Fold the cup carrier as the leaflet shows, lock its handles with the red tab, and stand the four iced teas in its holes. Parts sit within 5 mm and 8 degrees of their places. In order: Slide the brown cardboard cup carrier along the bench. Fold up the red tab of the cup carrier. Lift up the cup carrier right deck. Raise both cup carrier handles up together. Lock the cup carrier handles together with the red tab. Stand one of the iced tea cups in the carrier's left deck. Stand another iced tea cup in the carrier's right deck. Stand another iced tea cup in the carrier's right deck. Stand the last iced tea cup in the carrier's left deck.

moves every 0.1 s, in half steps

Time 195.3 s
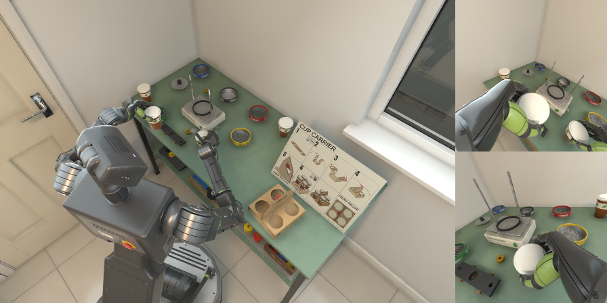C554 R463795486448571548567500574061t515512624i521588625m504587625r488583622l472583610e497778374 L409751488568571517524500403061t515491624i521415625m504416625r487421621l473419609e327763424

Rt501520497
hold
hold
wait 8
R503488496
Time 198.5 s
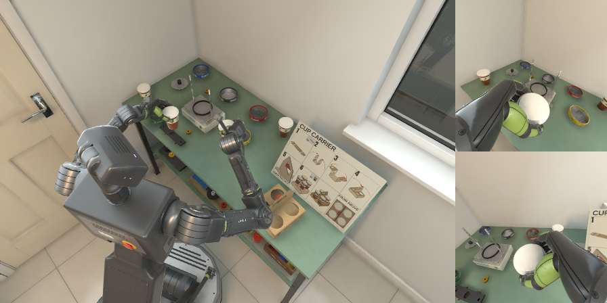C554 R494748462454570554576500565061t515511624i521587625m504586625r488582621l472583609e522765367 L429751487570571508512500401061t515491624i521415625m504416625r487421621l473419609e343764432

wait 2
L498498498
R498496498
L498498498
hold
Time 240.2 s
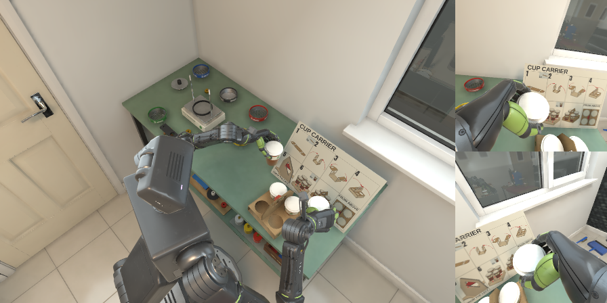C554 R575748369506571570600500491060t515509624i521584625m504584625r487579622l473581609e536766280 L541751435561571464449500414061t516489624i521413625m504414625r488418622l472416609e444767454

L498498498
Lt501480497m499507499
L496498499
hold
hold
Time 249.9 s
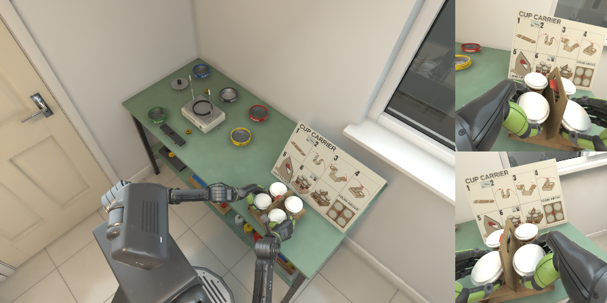C554 R545795379484570569597500523060t515509624i521584625m504584625r487579622l473581609e516783266 L531794397564570468455500411060t515489624i521414625m504415625r488419621l472416609e415783398

Rt500515499i500492500m501496500r500498500 L498498500t500485499i500507501m500505500r500501500
Rt500504500i500498500m500499500r500499500 Lt500496500i500502500m500501500
Rt500499500i500501500m500501500r500501500l500501500 Lt500501500i500499500m500499500r500499500l500499500
Rt500497500i500503500m500503500r500504500l500504500 Lt500503500i500497500m500497500r500496500l500496500
Rt500495500i500505500m500505500r500507500 Lt500506500i500495500m500494500r500493500l500495500
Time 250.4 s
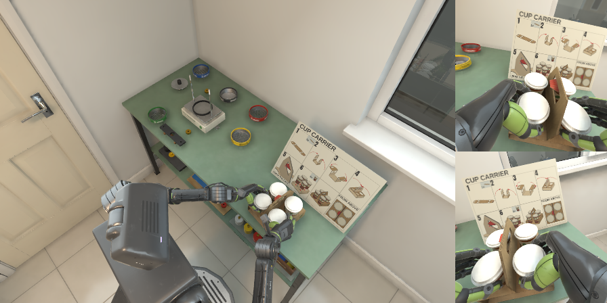C554 R545795379484570569597500523064t515506624i521586625m504586625r487580622l472582609e516783266 L531794397564570468455500411064t515492624i521412625m504413625r488418621l472415609e415782398

Rt500487500i500514500m500513500r500517500l500515497 Lt500515500i500487500m500487500r500485500l501489498
Rt500489500i500511500m500510500 Lt500512500i500491500m500491500l501492498
Rt500494500i500506500 Lt500506500i500496500r500491500
Rl500503499 Ll499496499
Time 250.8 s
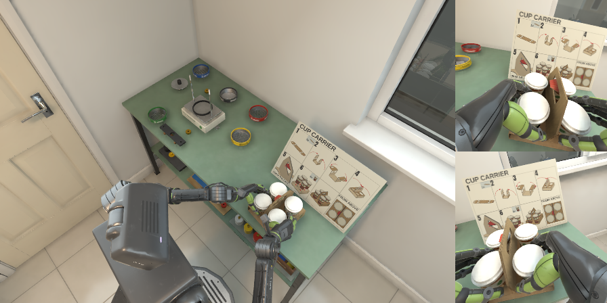C554 R545795379484570569597500523087t515495624i521598625m504597625r487597622l472597606e516783266 L531794397564570468455500411087t515505624i521402626m504403626r487403622l473404607e415782398

Rt500501500
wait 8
R500494498 L496492499
R501486494 L494486501
R500474488 L491478503
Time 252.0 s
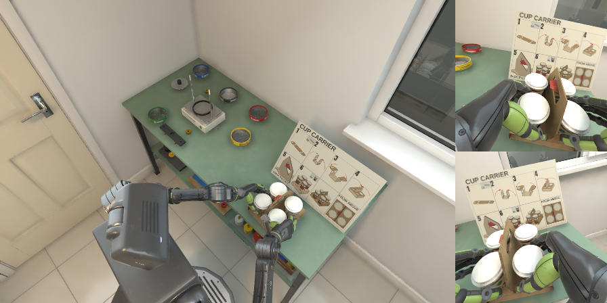C554 R546794378484570569597500523087t515496624i521597625m504597625r487597622l472597606e517782266 L530793397564570468455500411087t515504625i521402626m504403626r487402622l472403606e414782398

R501464486 L489472504
R503458484 L489468504
R503454482 L487466506
R504448478 L484462507
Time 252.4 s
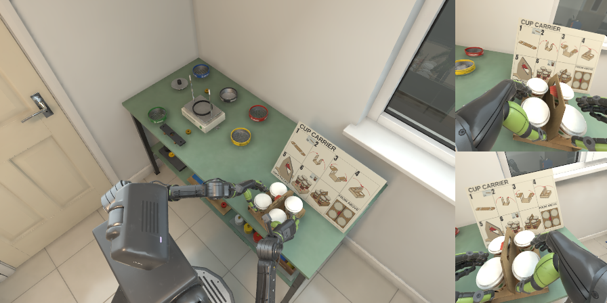C554 R546785375484570569597500523087t515496624i521597625m504597625r487597622l472597606e520781265 L528786399564570468455500411087t515504625i521402626m504403626r487402622l472403606e414781400

R504440476 L484458507
R505432474e533478496 L484452507
R507432473e535474496 L482444507
R516446466498502500500e529476487 L480442509
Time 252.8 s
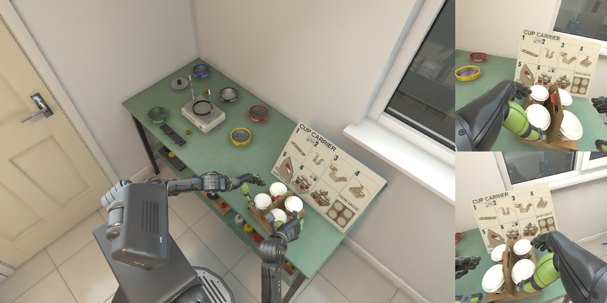C554 R548772369484570569597500523087t515496624i521597625m504597625r487597622l472597606e526776264 L524776401564570468455500411087t515504625i521402626m504403626r487402622l472403606e414778404

R526462460 L480442511
R537480452500504500500 L476450518500498500500
R546494445500506500500 L473464524
R549500442500506500500 L469476535500496500500e473480526
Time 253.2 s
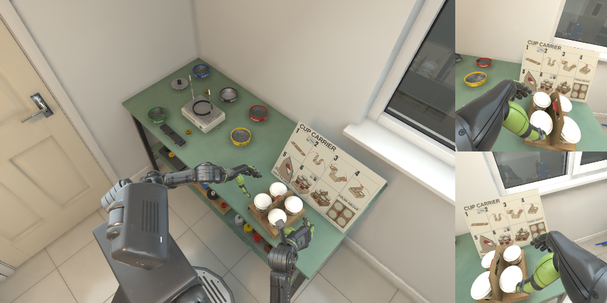C554 R556767359486571569598500519087t515496624i521597625m504597625r487597622l472597606e529772255 L519766405564570468456500410087t515504625i521402626m504403626r487402622l472403606e413775409

R549500442500506498500 L466486545500494500500
R549502444500506498500 L464494551500494500500
R551502444500506500500 L464496551500494500500
R551502444498506500500 L464496551500494500500
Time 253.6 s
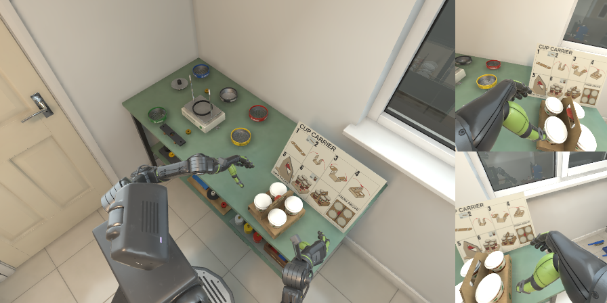C554 R568767347490570570599500515087t515496624i521597625m504597625r487597622l472597606e528767242 L512764415565570471460500408087t515504625i521402626m504403626r487402622l472403606e404771413

R549502444498506500500e501466449 L464494551502494500500
R548502446500506500500 L465494549502494502500
R543500451500504500500 L468494543500496500500
R533500463500504500500 L476496532500496500500
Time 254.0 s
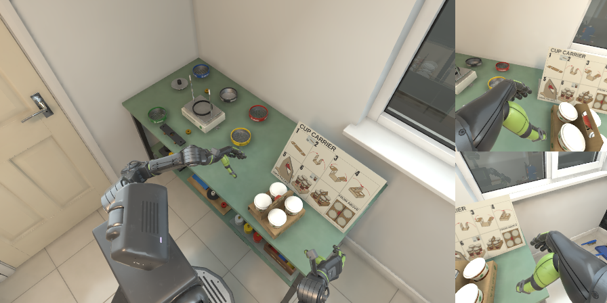C554 R579768335492571570599500511087t515496624i521597625m504597625r487597622l472597606e528760232 L505763426566571474464500407087t515504625i521402626m504403626r487402622l472403606e395766416

R521498475 L484498521
R508498487 L492498511
L495498503
hold
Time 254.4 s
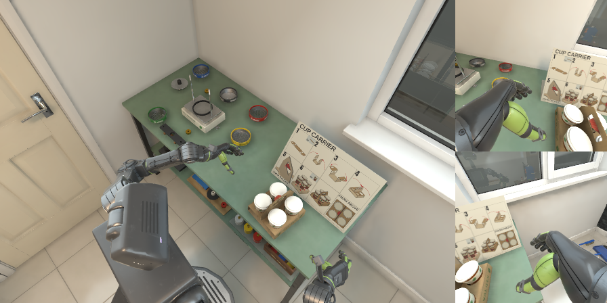C554 R582768332493571570600500510087t515496624i521597625m504597625r487597622l472597606e528758229 L503763429566571475465500406087t515504625i521402626m504403626r487402622l472403606e393765416

hold
hold
hold
hold
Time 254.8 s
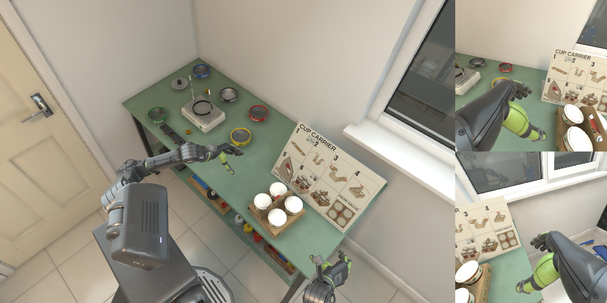C554 R581768332493571570600500510087t515496624i521597625m504597625r487597622l472597606e528758229 L503763429566571475465500406087t515504625i521402626m504403626r487402622l472403606e393765416

hold
hold
hold
hold
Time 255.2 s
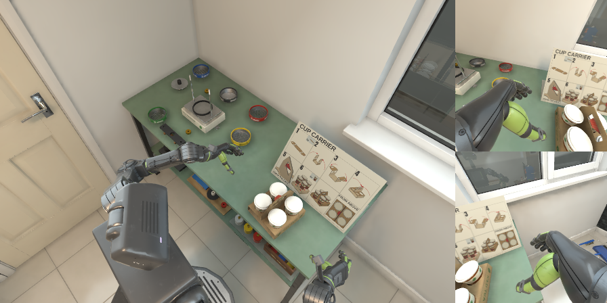C554 R581768332493571570600500510087t515496624i521597625m504597625r487597622l472597606e528758229 L503763429566571475465500406087t515504625i521402626m504403626r487402622l472403606e393765416

done
